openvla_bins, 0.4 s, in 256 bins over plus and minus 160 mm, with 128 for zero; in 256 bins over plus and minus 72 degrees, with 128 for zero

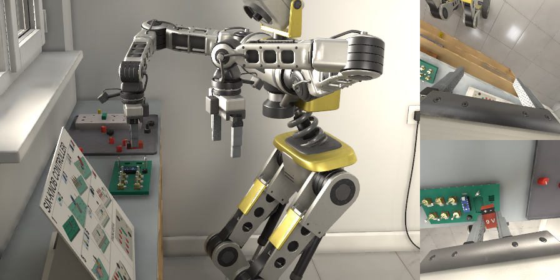R -223 3 1867, 0 94 34, -21 -33 92, 25. L 36 8 1458, -1 94 33, 34 31 -89, 110. Base. Camera 710, 1 -94 -33

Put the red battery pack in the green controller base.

125 164 118 128 139 132 0 128 128 128 128 128 128 255 128 128 128
